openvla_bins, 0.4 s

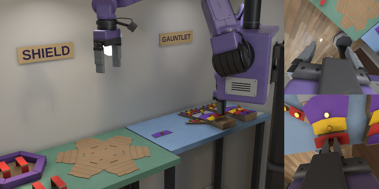R 433 94 1812, 2 96 29, 80 -18 56, 14. L -112 -95 1109, 2 96 28, 44 -26 86, 94. Base. Camera 687, -2 -96 -28

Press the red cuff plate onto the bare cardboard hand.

128 143 133 128 128 128 28 128 128 128 128 128 128 255 128 128 128
